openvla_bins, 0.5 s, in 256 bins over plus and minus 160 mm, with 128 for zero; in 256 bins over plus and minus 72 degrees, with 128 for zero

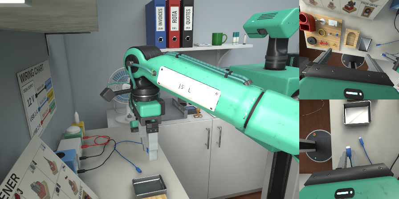R -8 202 875, 16 98 -9, -94 13 -33, 15. L -6 112 537, 3 95 30, -23 -28 93, 110. Base. Camera 523, -3 -96 -29

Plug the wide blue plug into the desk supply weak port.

72 127 145 137 189 146 1 128 128 128 128 128 128 255 128 128 128
